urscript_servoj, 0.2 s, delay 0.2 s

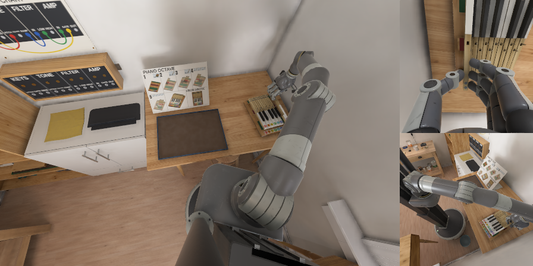R joints 21 78 24 37 -43 80 -150, 804 -158 109, 2 9 -100, -50 87 7, 7, tips 0 -16 176, 30 14 178, 0 14 179, -30 15 178. Torso joints 911. Base. Camera 1 172 919, 42 11 -90, 25 -97 0
servoj([0.3741, 1.3652, 0.4213, 0.6500, -0.7447, 1.3916, -2.6249])
rq_move(244)
set_thumb([0.000, -0.016, 0.176])
set_index([0.030, 0.014, 0.178])
set_middle([0.000, 0.014, 0.179])
set_ring([-0.030, 0.015, 0.178])
set_torso([0.911])
set_base([0.000, 0.000, 0.0000])

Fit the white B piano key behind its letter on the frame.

servoj([0.3693, 1.3827, 0.4187, 0.6288, -0.7466, 1.3895, -2.6311])
rq_move(255)
set_thumb([0.000, -0.004, 0.170])
set_index([0.030, 0.007, 0.176])
set_middle([0.000, 0.006, 0.176])
set_ring([-0.030, 0.008, 0.176])
set_base([0.000, 0.000, -0.0005])
